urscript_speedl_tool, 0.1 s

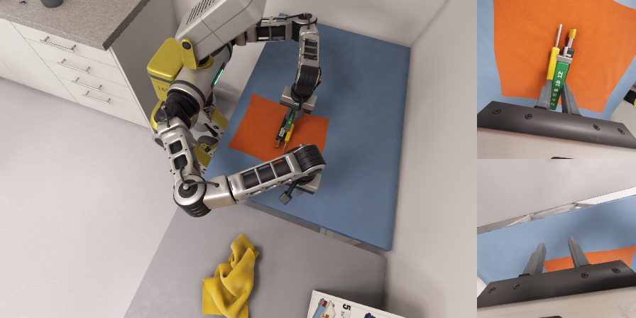R 184 738 257, 0 100 0, -93 0 36, 44. L 225 774 554, 0 100 1, -93 -1 37, 19. Base. Camera 1719, 3 90 44, 100 -3 0

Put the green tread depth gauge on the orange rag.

speedl(in_tool([0.000, 0.000, 0.000, 0.00, 0.00, 0.00]), a=5) # right
rq_move(154) # right
speedl(in_tool([0.039, 0.006, 0.092, 0.00, 0.00, 0.00]), a=5) # left
rq_move(255) # left
set_base([0.000, 0.000, 0.00])
